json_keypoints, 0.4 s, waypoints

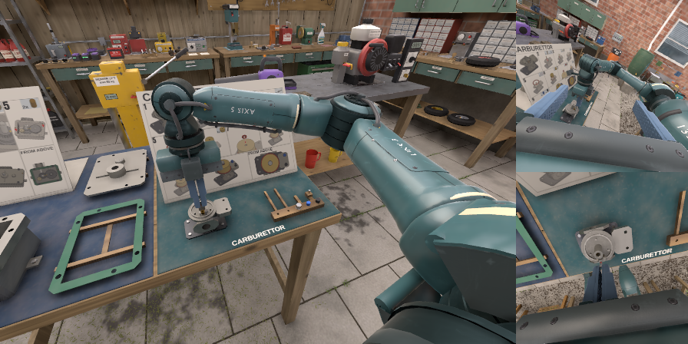R 445 -89 107, -13 2 -99, -15 -99 0, 3. L 414 145 353, 2 -99 -16, -97 -5 22, 110. Base. Camera 105 -42 430, 69 -39 -61, -49 -87 0
{"right": {"points": [461.5, -90.8, 226.3, 447.1, -77.6, 107.4, 443.7, -100.2, 107.5]}, "left": {"points": [411.7, 263.4, 371.2, 350.7, 141.3, 366.7, 477.5, 148.3, 338.5]}, "base": [0.0, 0.0, 0.000]}

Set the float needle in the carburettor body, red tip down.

{"right": {"points": [460.8, -92.2, 222.3, 447.0, -79.9, 103.4, 444.1, -99.7, 103.3]}, "left": {"points": [411.4, 262.9, 372.5, 350.4, 140.9, 367.9, 477.2, 147.8, 339.7]}}
